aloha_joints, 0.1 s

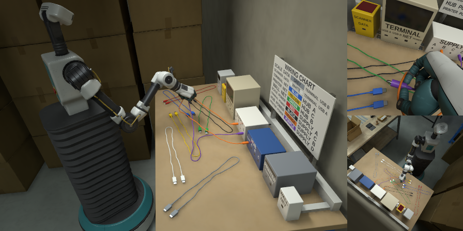R joints 23 11 110 1 -91 48, 541 -296 981, 23 28 -93, 76 -65 0, 2, tips 17 34 106, 18 56 109, 7 45 63, -10 43 56, -22 42 51. Torso joints 370. Base. Camera -168 -1307 1658, 43 73 -53, 82 -56 -10
[0.399, 0.195, 1.925, 0.016, -1.591, 0.833, 0.02, 0.017, 0.034, 0.106, 0.018, 0.056, 0.109, 0.007, 0.045, 0.063, -0.010, 0.043, 0.056, -0.022, 0.042, 0.051, 0.370, 0.000, 0.000, 0.000]

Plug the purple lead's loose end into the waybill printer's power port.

[0.396, 0.209, 1.922, 0.030, -1.585, 0.840, 0.00, 0.018, 0.040, 0.104, 0.020, 0.049, 0.105, 0.007, 0.045, 0.062, -0.011, 0.043, 0.056, -0.021, 0.041, 0.051, 0.370, 0.004, -0.017, 0.000]
